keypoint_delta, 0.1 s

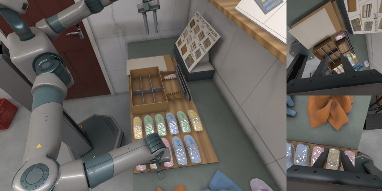R -6 763 189, 0 100 0, -100 0 -10, 51. L 21 442 912, 10 92 -38, 94 -21 -26, 48. Base. Camera 1631, -6 76 64, 100 8 0

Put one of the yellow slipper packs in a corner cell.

R500517500501500500501500500 L500500500 B500500500
